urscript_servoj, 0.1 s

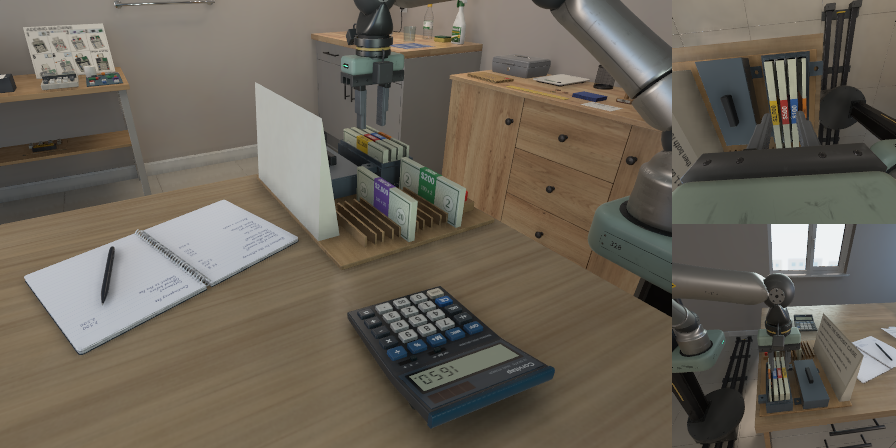R joints -100 -51 -105 81 -49 84 83, 487 -353 111, 0 0 -100, -100 -3 0, 34. Torso joints 463. Base. Camera 912 376 350, -37 -79 -49, -90 44 -1
servoj([-1.7530, -0.8832, -1.8325, 1.4210, -0.8493, 1.4656, 1.4411])
rq_move(176)
set_torso([0.463])
set_base([0.000, 0.000, 0.0000])

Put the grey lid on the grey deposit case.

servoj([-1.9156, -0.9465, -1.8943, 1.2497, -0.8819, 1.5076, 1.4386])
set_base([0.000, 0.000, -0.0001])
